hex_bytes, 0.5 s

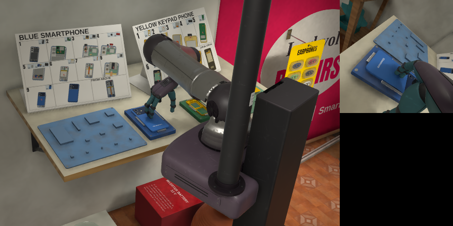R 39 1009 1624, -4 100 -2, -85 -4 -53, 84, tips 15 -3 124, 24 96 125, 6 97 125, -10 41 66, -21 39 59. Base. Camera 1042, 4 53 85, 100 -7 0

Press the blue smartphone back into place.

7F58076208008008002098008008008008008007F78027F7800800800800800800800800800
